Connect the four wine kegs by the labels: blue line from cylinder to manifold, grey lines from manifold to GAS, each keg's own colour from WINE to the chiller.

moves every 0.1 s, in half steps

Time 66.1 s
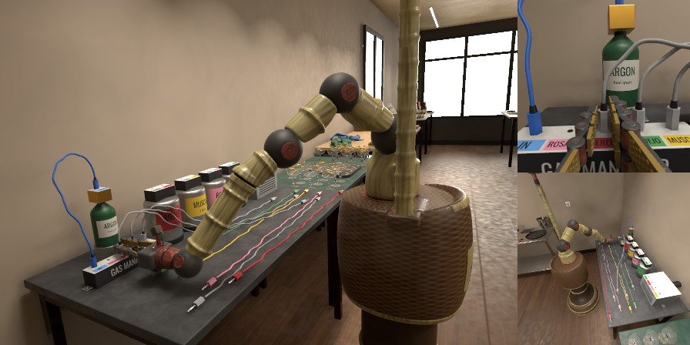C512 R383609501414499550550499586016e514536486

R507538505496498491500
R506516503497498495500
R504504503496498497500
R502496502496500499510
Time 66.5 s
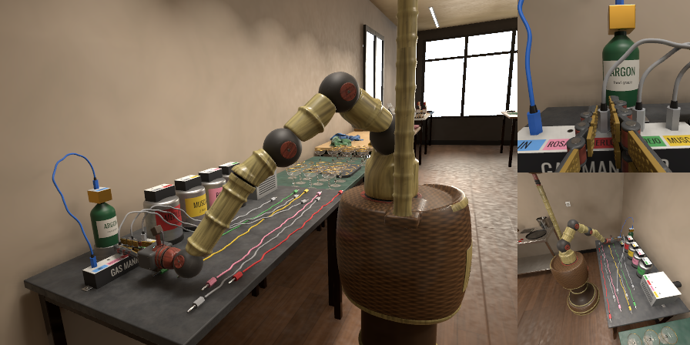C512 R383609501413499550550499587016e514535486

R502494502498500500508
hold
hold
hold
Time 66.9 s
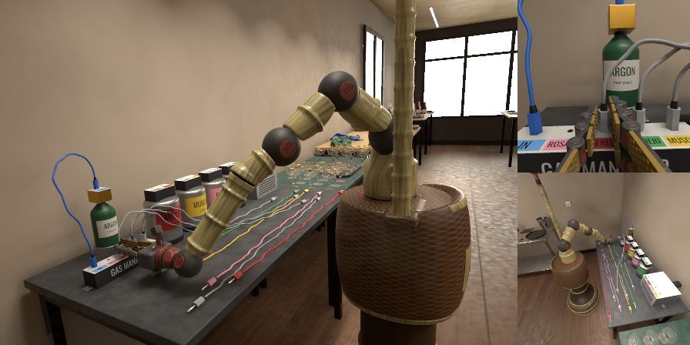C512 R383609501413500550550499587018e515534486

hold
hold
hold
hold
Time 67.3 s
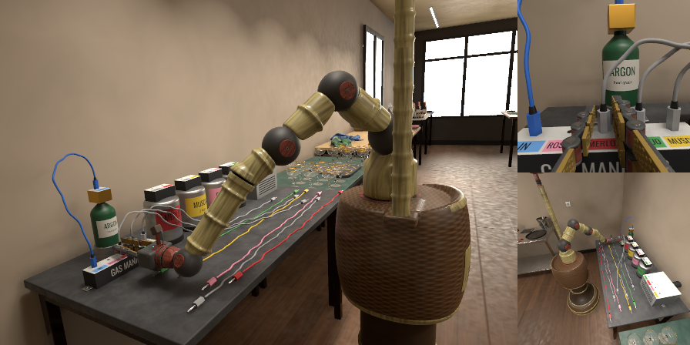C512 R383609501413500550550499587024e515533487

R527486487
R552476473
R577462457
R592456450496502499504
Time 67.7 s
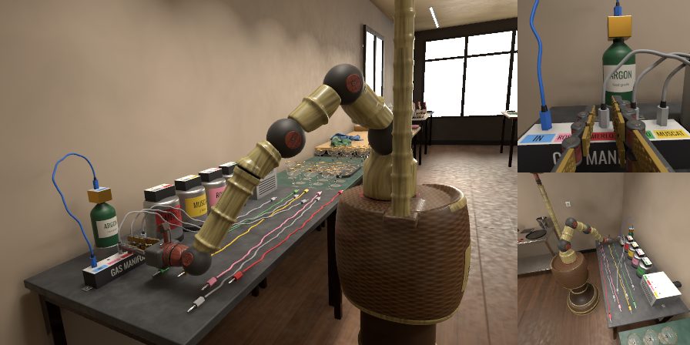C512 R392605496413500549549499587024e520526484

R597452446481514494500
R593452448461528489500e553422455
R587446447452536487500
R583442446450538487500
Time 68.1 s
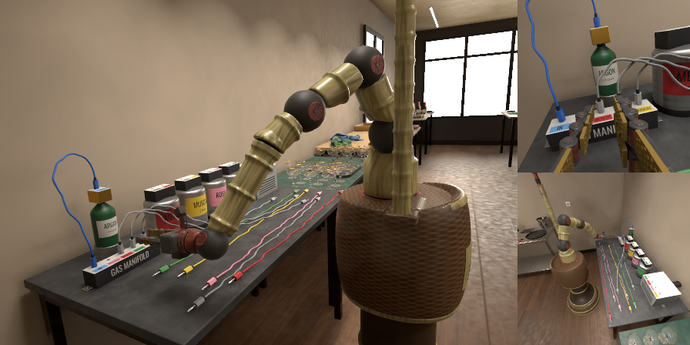C512 R412595485422518560563515576028e532507476

R579438445450540485500
R572430442448538483500
R568426441448538483500
R570426439448538484500
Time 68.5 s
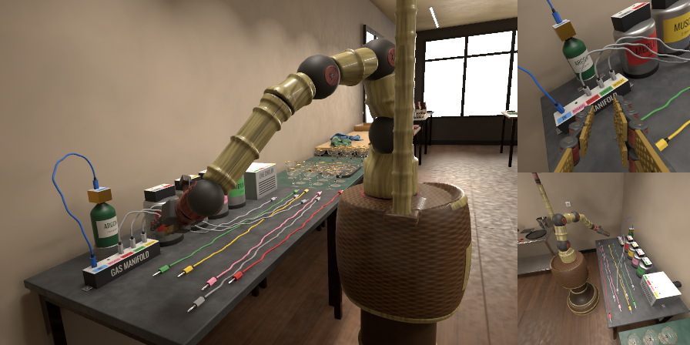C512 R427582473443549566582530548028e540487473

R575436434450538485500
R578450429450538483500e518452499
R581476425448538483500
R578506427448538483500
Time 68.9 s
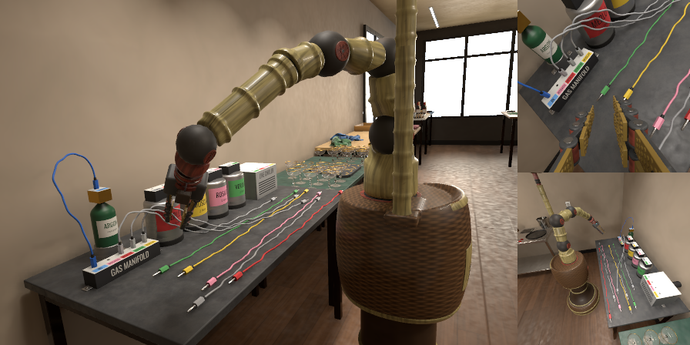C512 R443573458466576555594532513028e546475474

R564546440448536484500
R546582458448536484500
R531604475448538483500
R519608483448536483500
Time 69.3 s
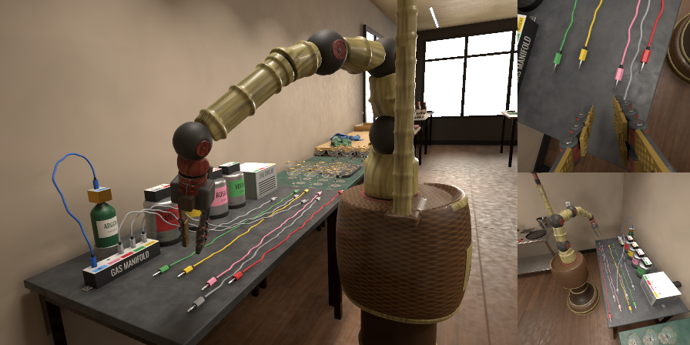C512 R453588449488595530595520478028e543475477

R512602490452534485500
R507588495457530488500
R505568497471520493500
R504552501484510497500
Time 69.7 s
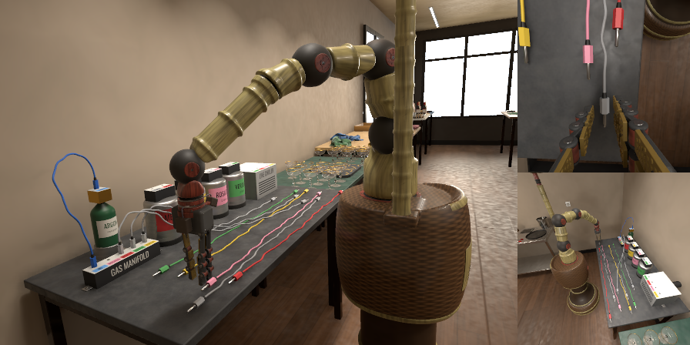C512 R455608447500600503589501455028e536482482

R504534501
R504522501
R502508500
R502502500
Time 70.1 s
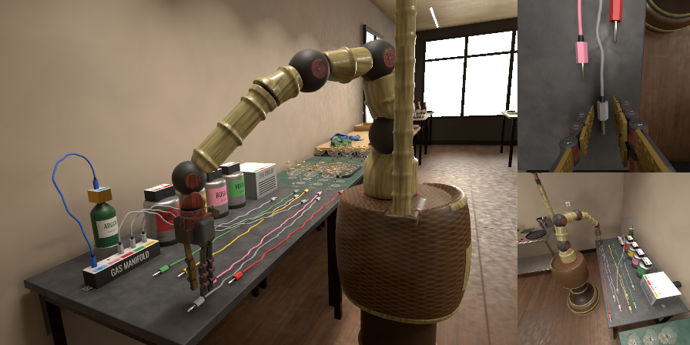C512 R455614447500600500589500454028e535484482

hold
hold
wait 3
Re496520499
R502498500
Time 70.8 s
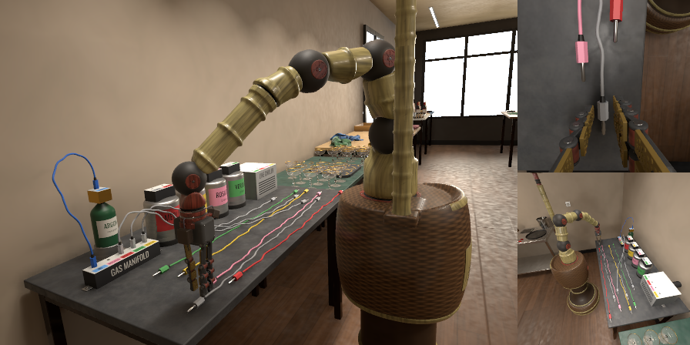C512 R455614447500600500589500454028e535485482

hold
hold
hold
R502516502
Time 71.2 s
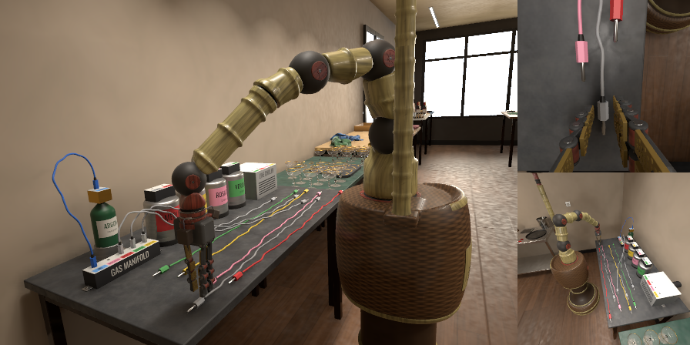C512 R455615447500600500589500454028e535485482

R501534504500502500500
R501538504
R500524500
R504512501
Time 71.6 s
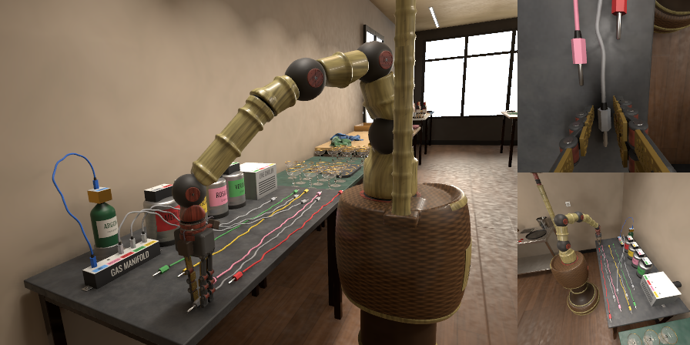C512 R454622447501600500588500453028e532490481

R504504501
hold
hold
R502496500500500500472
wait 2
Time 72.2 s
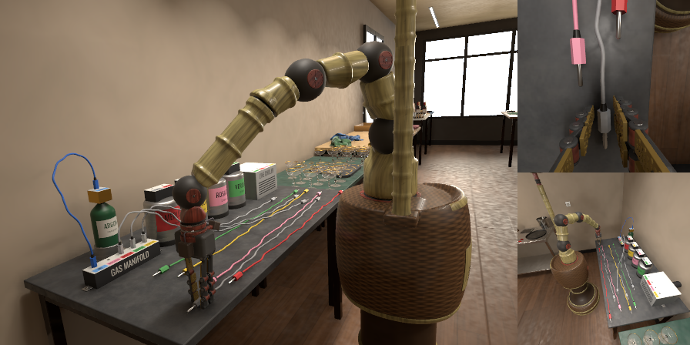C512 R455623447500600500588500453028e532490481

hold
hold
hold
hold
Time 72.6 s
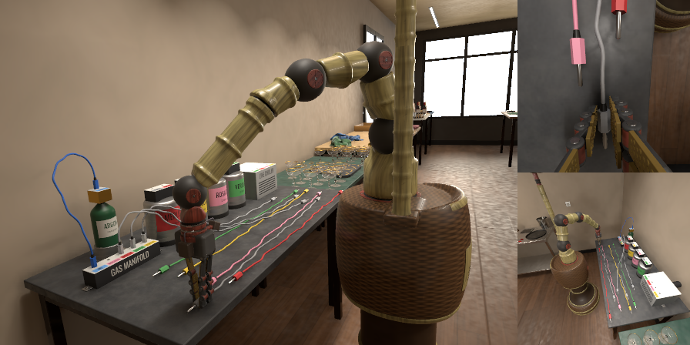C512 R455623447500600500588500453017e532490481

hold
hold
hold
hold
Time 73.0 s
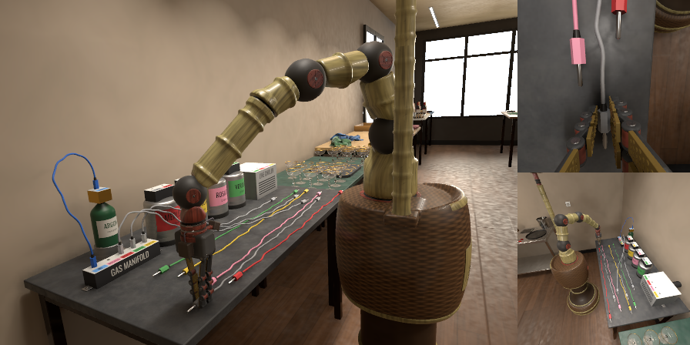C512 R455623447500600500588500453016e532490481

hold
R504470501504496503500e507496497
R504440501511492504500e518482493
R495414505527482509500e520476479
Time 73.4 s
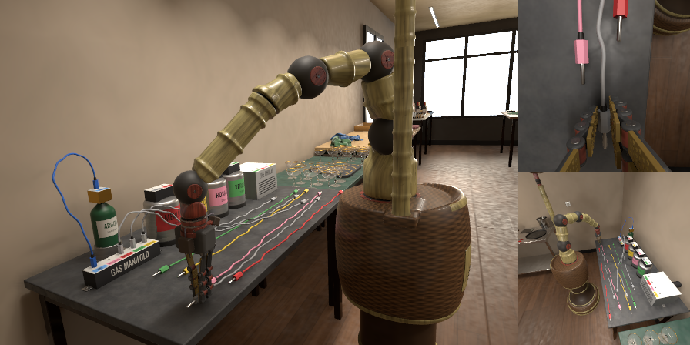C512 R455618447499600504590503456016e535488481

R481406515541470511500
R459412525548466513500
R441424534552466514500
R429440544552464516500
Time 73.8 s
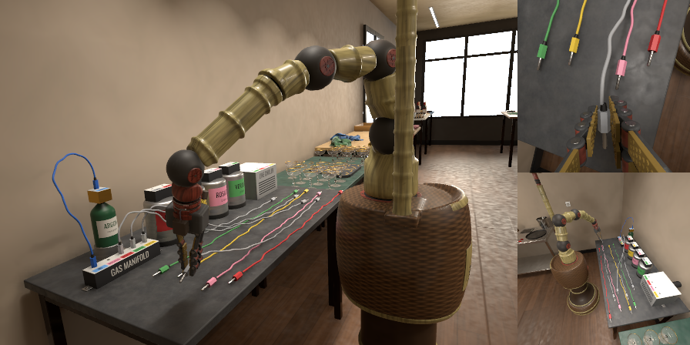C512 R447600452486593533596521481016e537484475

R422448549550464515500
R420454551550464515500
R416456550552464517500
R416458550552464517500
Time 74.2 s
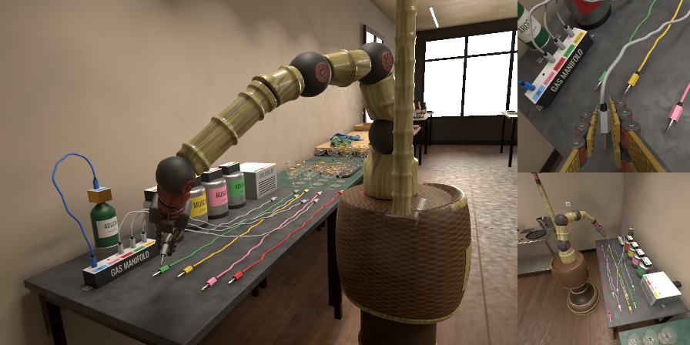C512 R429591462466575557594531516016e533488470

R416458548552462517500
R416460550552462517500
R418460550550462517500
R416464550550464517500
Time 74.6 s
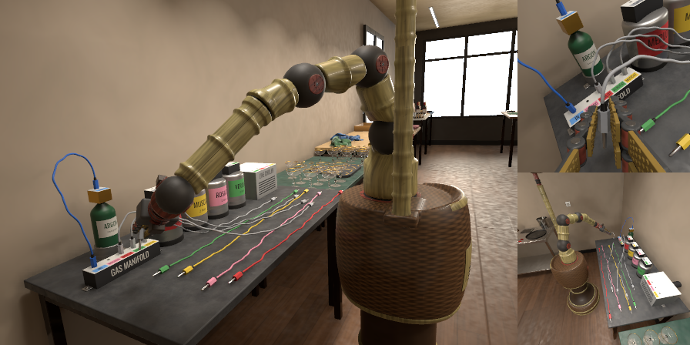C512 R411583472442547567581529551016e529494470

R416470550550464515500
R414478549552462516500
R412486549550462517500
R414504549548464515500
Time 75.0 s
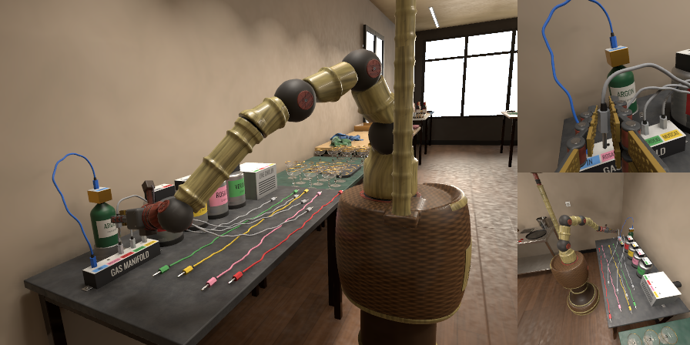C512 R392578483422516561562513577016e523504476

R420520549542468514500
R441546536527480509500
R465564524
R486562510
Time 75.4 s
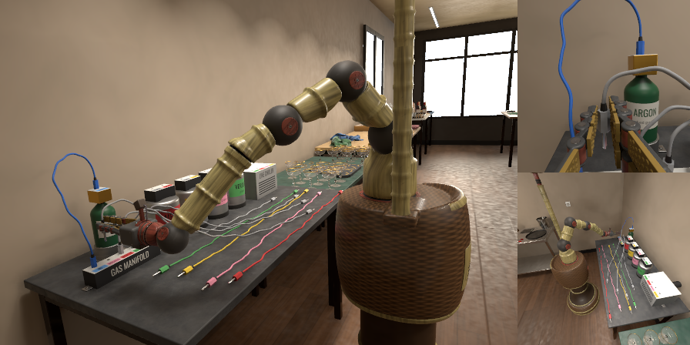C512 R378588490414500550550500586016e515520481

R499548504
R504532501500498500500
R504522503
R502510502
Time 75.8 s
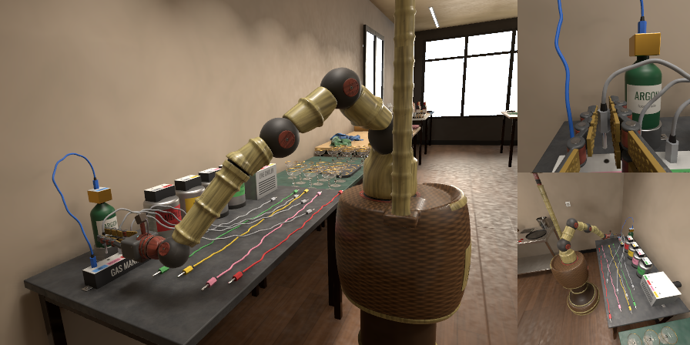C512 R377596491413500550550500587016e514527482

hold
hold
R504494501
hold
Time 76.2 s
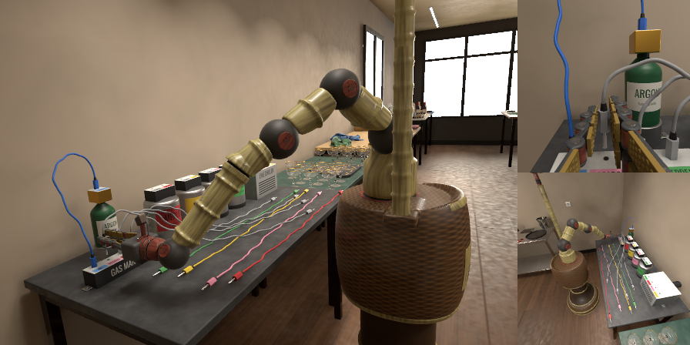C512 R377597491413500550550500587016e513528482

hold
hold
R504506501
R506514501
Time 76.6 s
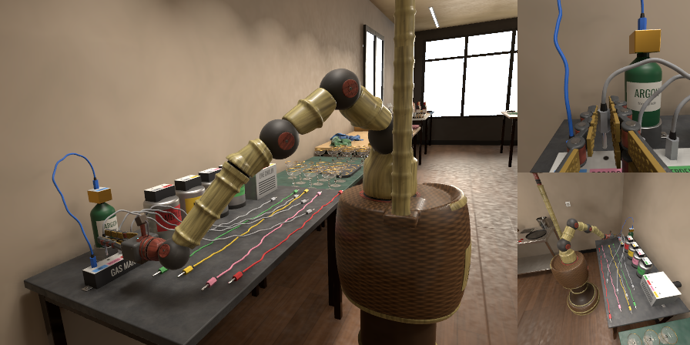C512 R377598491413500550550500587016e513528482

R506520501
R504516501
R504516501
R502514500
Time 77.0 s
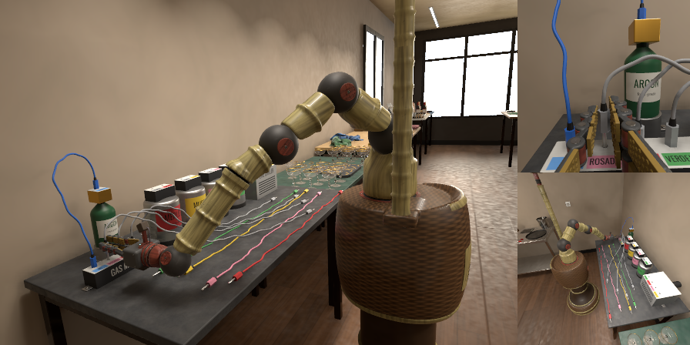C512 R378603491413500550550500587016e513532481

R504520501
R504522503
R504532503499500496500
R506538503499500494500
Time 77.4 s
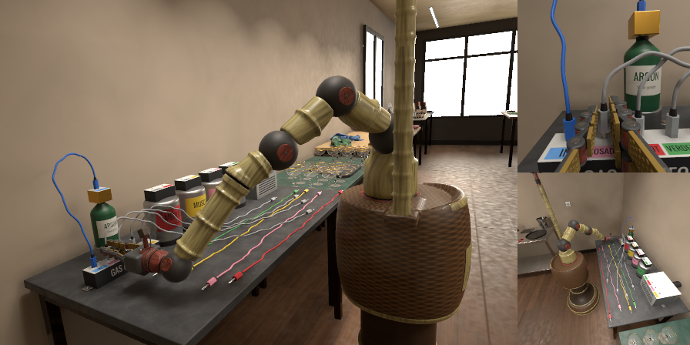C512 R378606491413499550550500587016e512536481

R508546503497498491500
R509558504496498489500
R509558506496500489500
R511558506494500487500
